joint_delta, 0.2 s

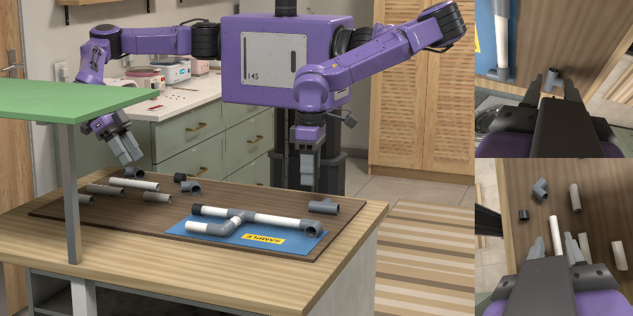R joints 93 67 74 102 -37 -73 -51, 485 -222 90, -4 57 -82, 100 7 0, 43. L joints 126 56 43 116 -56 -80 -7, 450 253 95, 0 0 -100, -98 -18 0, 46. Torso joints 771. Base. Camera 1968 907 595, -84 -47 -27, -48 88 -1

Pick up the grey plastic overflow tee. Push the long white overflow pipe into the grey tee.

R500500500499500500499500 L488509497499484507460500
